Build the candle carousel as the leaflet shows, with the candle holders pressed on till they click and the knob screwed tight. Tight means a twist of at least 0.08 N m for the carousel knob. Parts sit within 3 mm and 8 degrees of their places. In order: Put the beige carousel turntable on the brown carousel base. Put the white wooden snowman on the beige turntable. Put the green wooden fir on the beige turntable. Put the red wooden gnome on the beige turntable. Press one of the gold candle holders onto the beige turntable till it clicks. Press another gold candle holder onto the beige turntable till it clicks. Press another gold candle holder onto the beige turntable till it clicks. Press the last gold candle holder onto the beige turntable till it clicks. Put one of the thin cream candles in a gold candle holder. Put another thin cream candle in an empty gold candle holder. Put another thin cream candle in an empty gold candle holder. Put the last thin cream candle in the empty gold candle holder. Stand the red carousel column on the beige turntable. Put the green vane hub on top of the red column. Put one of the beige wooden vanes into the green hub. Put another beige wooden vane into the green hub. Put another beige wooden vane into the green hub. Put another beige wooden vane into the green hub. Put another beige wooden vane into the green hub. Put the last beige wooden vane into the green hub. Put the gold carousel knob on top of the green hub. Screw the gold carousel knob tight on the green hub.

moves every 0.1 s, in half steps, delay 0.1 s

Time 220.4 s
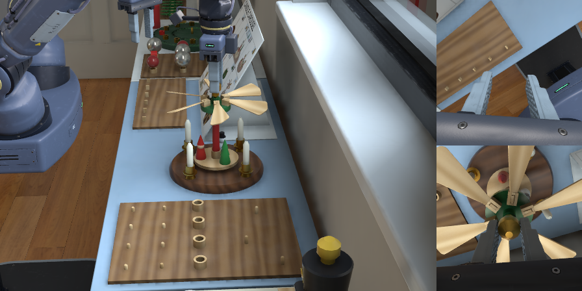C526 R501638589500600500523500597025e445560538 L455629652500600500440500420040e398534693

R497500499500614500500
R497500499500618500500
R497500499500620500500
R497500499500620500500
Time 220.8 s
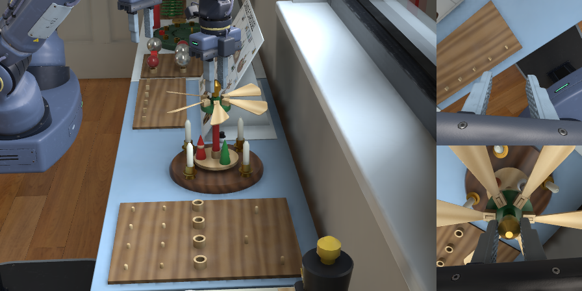C526 R501638589500600500587500550025e443555542 L455629652500600500440500420040e398534693

R499498498500620500500
R499498498500618500500
R499498498499620498500e493488519
R499498498499618498500
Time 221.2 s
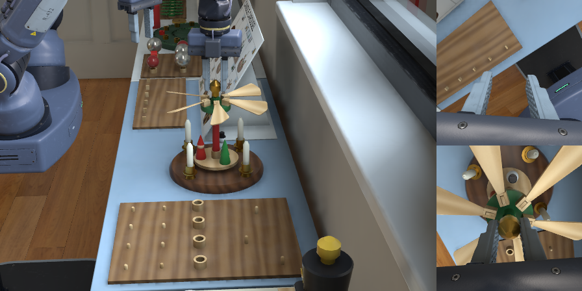C526 R501638589500600500594500466025e440552546 L455629652500600500440500420040e398534693

R499498498500618500500
R499498498500620500500
R499498498500618500500
R499498498500618500500
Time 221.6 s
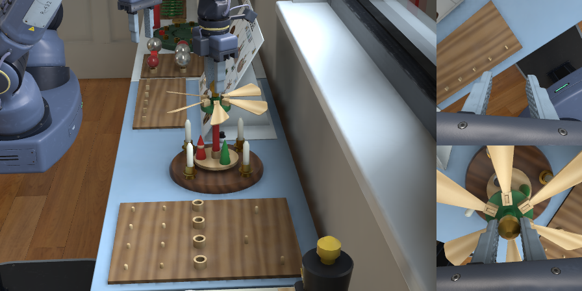C526 R500638589500600500536500407025e439549551 L455629652500600500440500420040e398534693

R499498498500618500500
R499498498500620500500
R499498498500618500500
R499498498498618501500
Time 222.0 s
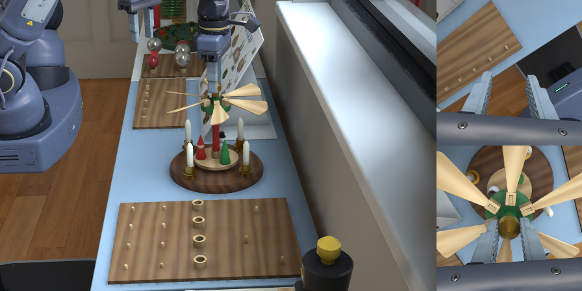C526 R500638589500600500454500411025e437546556 L455629652500600500440500420040e398534693

R499498498498620501500e498494523
R499500498499618498500
R499498498499618498500
R498498497498618501500
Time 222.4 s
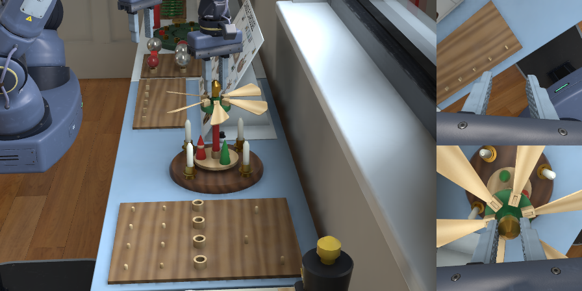C526 R501638590500600500403500477025e436545562 L455629652500600500440500420040e398534693

R498498497500620500500
R498498497500610500514
R498498497498572501510
R496498498498528501500
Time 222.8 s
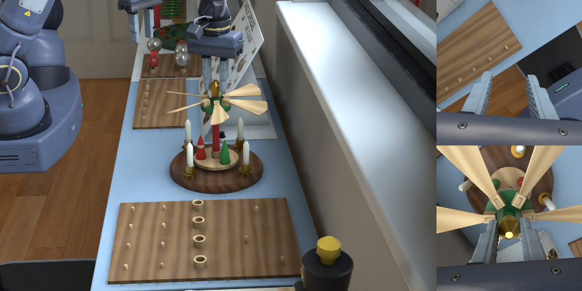C526 R501638590500600501416500554025e435543567 L455629652500600500440500420040e398534693

hold
hold
hold
hold
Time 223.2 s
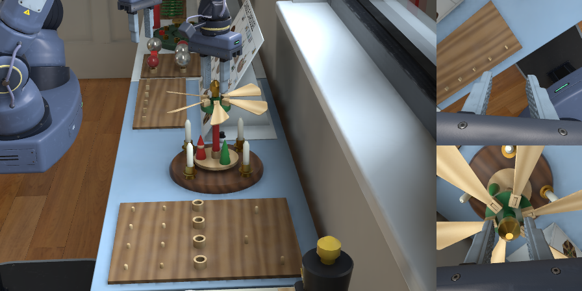C526 R501638589500600500419500558035e434543567 L455629652500600500440500420040e398534693

hold
R498500501500454500500
R498500501500408500500
R499498498500386500500
R496498498500380500500e511510465
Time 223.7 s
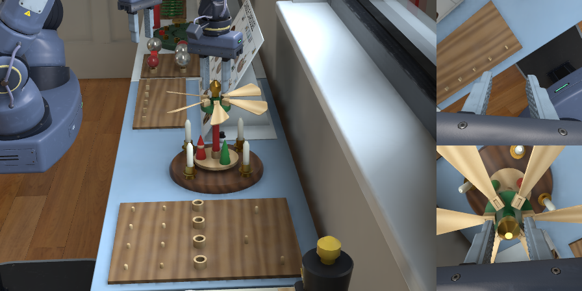C526 R501638589500600500402500520035e435544564 L455629652500600500440500420040e398534693

R497498499500380500500
R499498498500380500500
R499498498500380500500
R497500499500380500500
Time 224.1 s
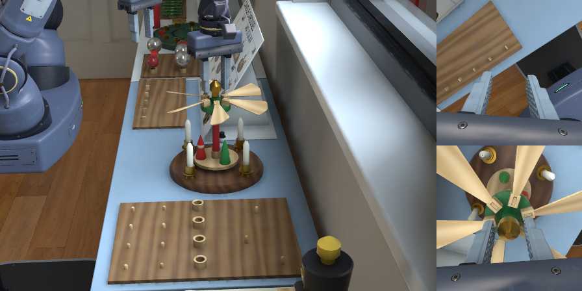C526 R501638589500600500421500439035e437546557 L455629652500600500440500420040e398534693

R497500499500380500500
R497498499500380500500
R499498498500380500500
R499498498500382500500
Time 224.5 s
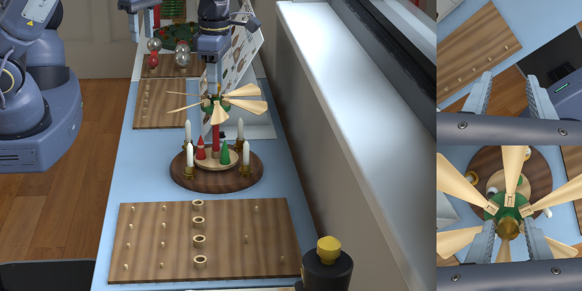C526 R501638589500600500495500400035e438548553 L455629652500600500440500420040e398534693

R500500500500384500500
R500500500500382500500e513518473
R498498501500382500500
R497498499500380500500
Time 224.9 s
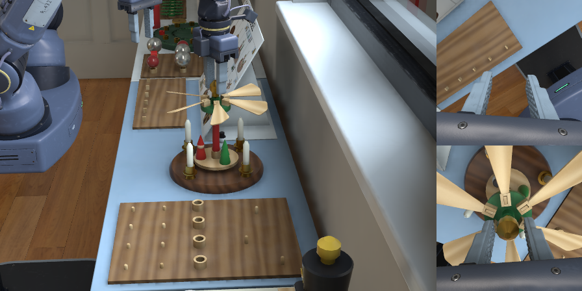C526 R501638589500600500571500430035e440551547 L455629652500600500440500420040e398534693

R498498501500380500500
R498500501500380500500
R500500500500382500500
R500500500499380498500
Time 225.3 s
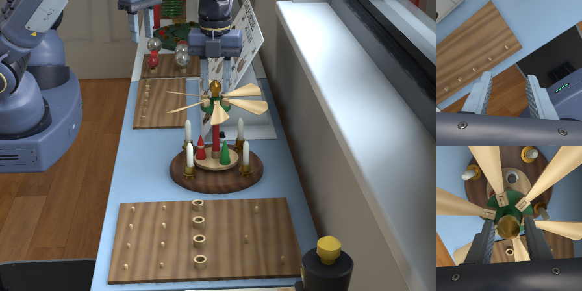C526 R501638589500600500600500509035e442555543 L455629652500600500440500420040e398534693

R498498501499382498500e511524476
R497498502500380500500
R498498501500380500500
R498498501500388500483
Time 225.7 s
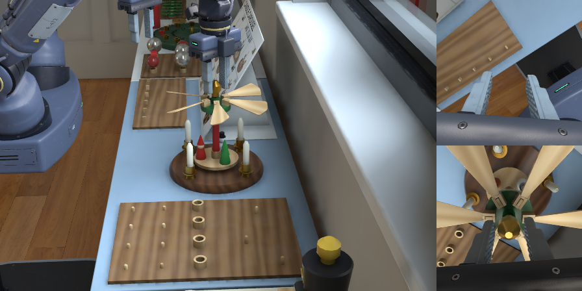C526 R501638589500600500559500581035e444559538 L455629652500600500440500420040e398534693

R496500500500430500500
R497500499500472500500
hold
hold
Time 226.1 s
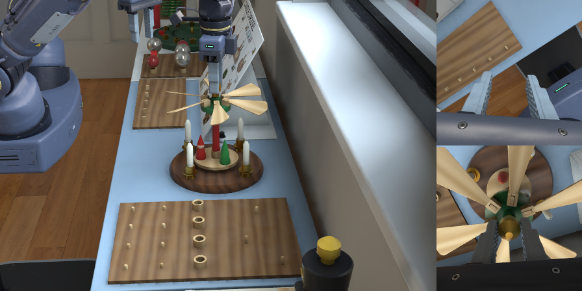C526 R501638589500600500520500598025e445561537 L455629652500600500440500420040e398534693

hold
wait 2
R499498498500546500500
R499498498500594500500
R499498498500616500500
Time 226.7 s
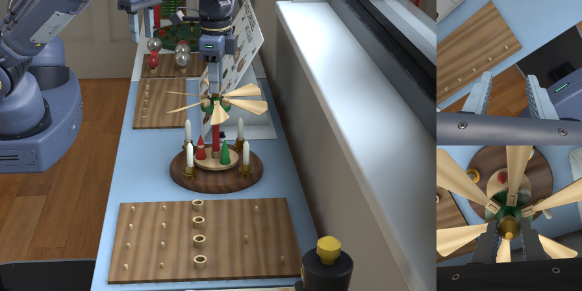C526 R501638589500600501540500592025e444559539 L455629652500600500440500420040e398534693

R499498498500620500500e493482519
R499498498500620500500
R499498498500620500500
R499498498498618501500
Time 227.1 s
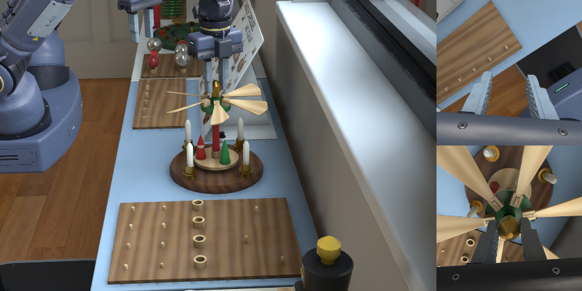C526 R501638589500600501595500530025e442555543 L455629652500600500440500420040e398534693

R499498498498620501500
R499498498499620498500
R499498498499622498500e493486519
R499498498500622500500
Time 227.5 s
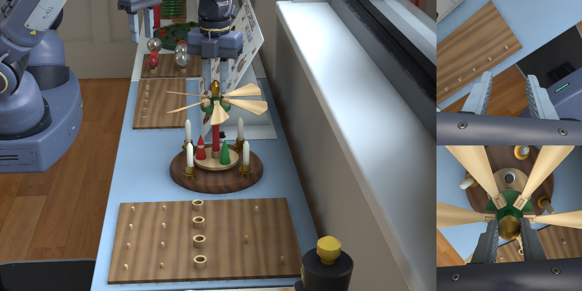C526 R501638589500600500586500449025e440551547 L455629652500600500440500420040e398534693

R499498498500622500500
R499498498500620500500
R499498498500620500500
R499498498500620500500
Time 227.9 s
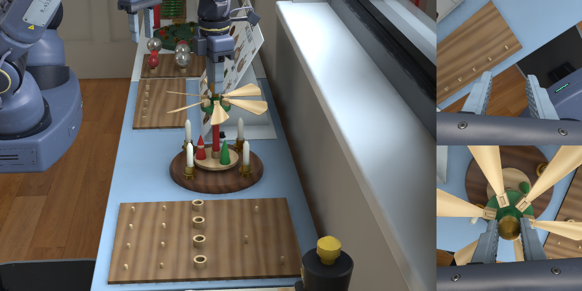C526 R500638589500600500517500401025e439548552 L455629652500600500440500420040e398534693

R499498498500620500500
R499498498500620500500
R499498498500620500500
R499498498500622500500e495494522
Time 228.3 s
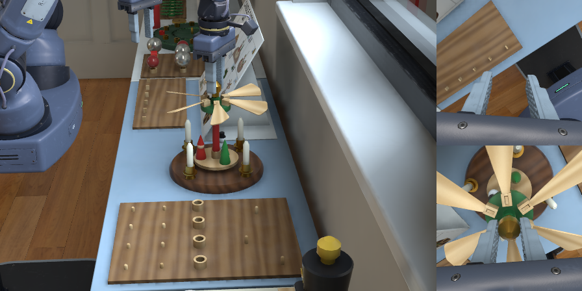C526 R501638589500600500436500423025e437546558 L455629652500600500440500420040e398534693

R499498498498618501500
R499498498498620501500
R499498498500620500500
R499498498500618500500
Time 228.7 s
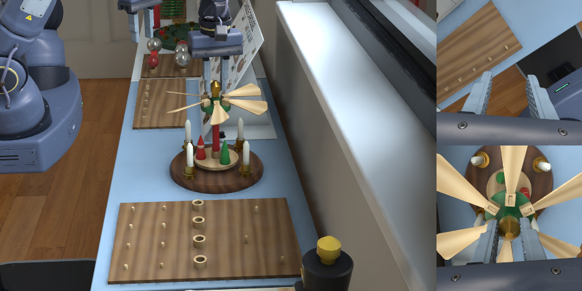C526 R501638590500600500400500498025e436544563 L455629652500600500440500420040e398534693

R499498498498610501514
R499498498498570501510
R497498499499528498500
hold
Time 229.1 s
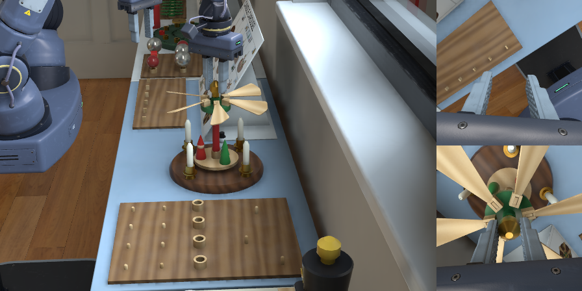C526 R501638589500600500418499558025e435543567 L455629652500600500440500420040e398534693

hold
hold
hold
hold
R497498499500454500500
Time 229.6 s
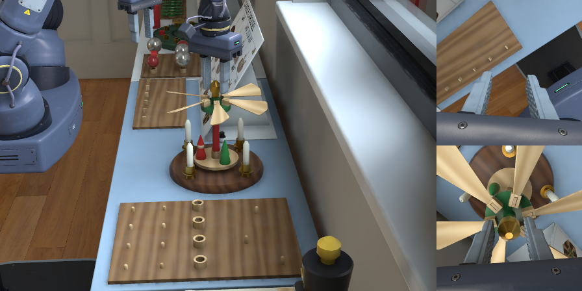C526 R501638589500600500419500558035e434543567 L455629652500600500440500420040e398534693

R497498499500406500500
R498498497500384500500
R497500499500382500500e512512466
R497500499500382500500
